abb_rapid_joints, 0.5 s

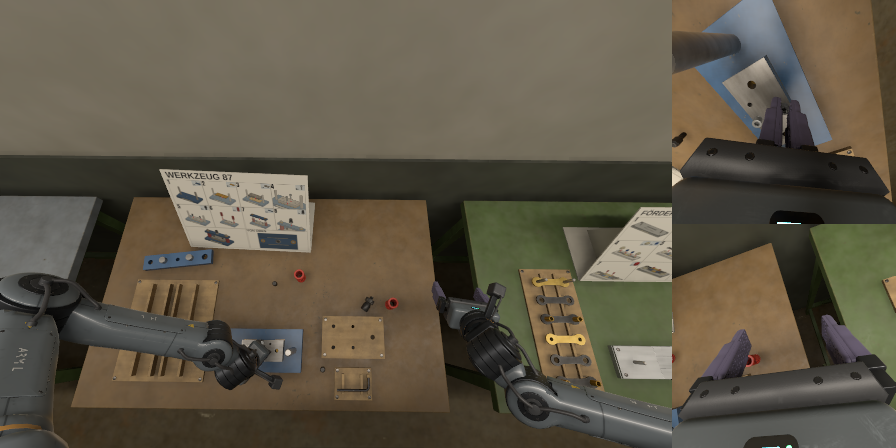R joints 9 73 -82 135 46 -58 -125, 311 -301 235, 62 -10 -78, -15 -99 0, 94. L joints 55 42 -133 114 -28 -47 -165, 148 219 60, 0 0 -100, -77 63 0, 11. Torso joints 724. Base. Head 0 69. Camera 216 0 951, 36 0 -93, 0 -100 0
T_ROB_R: MoveAbsJ [8.6,72.7,-82.0,134.6,46.5,-58.1,-125.5], vmax, fine, tool0;
T_ROB_R: g_MoveTo 94.0;
T_ROB_L: MoveAbsJ [54.7,42.0,-133.4,113.5,-28.3,-46.9,-165.0], vmax, fine, tool0;
T_ROB_L: g_MoveTo 11.1;
Set_torso [723.9];
Set_base [0.0,0.0,0.0];
Set_head [-0.1,68.8];

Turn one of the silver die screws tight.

T_ROB_L: MoveAbsJ [53.1,43.3,-131.2,113.5,-28.9,-47.3,-159.1], vmax, fine, tool0;
T_ROB_L: g_MoveTo 26.1;
Set_base [-0.1,-0.2,0.0];
